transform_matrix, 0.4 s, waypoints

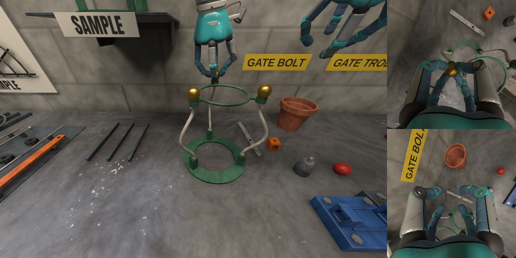R 476 -241 317, 55 -26 -79, -72 32 -61, 43, tips 0 -28 123, 28 0 123, 0 28 123, -28 0 123. L 531 -35 240, 12 -16 -98, -15 -98 15, 16, tips 0 16 120, 16 0 120, 0 -14 119, -14 0 119. Base. Head 3 37. Camera 161 4 330, 80 4 -60, 5 -100 0
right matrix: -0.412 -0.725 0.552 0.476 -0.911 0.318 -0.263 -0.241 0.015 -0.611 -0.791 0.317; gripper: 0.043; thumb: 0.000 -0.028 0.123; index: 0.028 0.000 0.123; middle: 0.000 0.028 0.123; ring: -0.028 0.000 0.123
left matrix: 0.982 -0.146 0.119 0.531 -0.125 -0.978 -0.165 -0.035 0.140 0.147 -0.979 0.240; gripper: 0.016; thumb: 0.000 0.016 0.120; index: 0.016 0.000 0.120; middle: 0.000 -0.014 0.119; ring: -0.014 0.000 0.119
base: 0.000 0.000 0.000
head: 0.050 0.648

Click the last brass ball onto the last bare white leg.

right matrix: -0.408 -0.729 0.549 0.477 -0.913 0.314 -0.262 -0.240 0.019 -0.608 -0.794 0.316; gripper: 0.042
left matrix: 0.983 -0.144 0.111 0.532 -0.125 -0.979 -0.160 -0.034 0.132 0.143 -0.981 0.222; gripper: 0.002; thumb: 0.000 -0.015 0.092; index: -0.026 0.000 0.075; middle: 0.000 0.025 0.077; ring: 0.026 0.000 0.076
